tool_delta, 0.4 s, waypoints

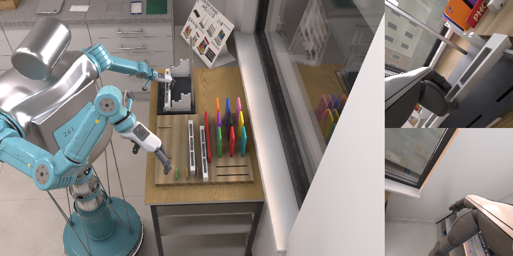R -123 859 646, 0 100 0, 84 0 -54, 96, tips 15 -12 123, 21 106 124, 4 106 125. L -144 1403 1561, 12 94 31, -98 16 -9, 17, tips 15 -28 124, 21 -60 125, 4 -61 125. Base. Camera 1466, 0 75 67, 100 0 0

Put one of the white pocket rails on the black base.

R500500500 L501503504483498505485t502480494i499514495m501506497 B500500500
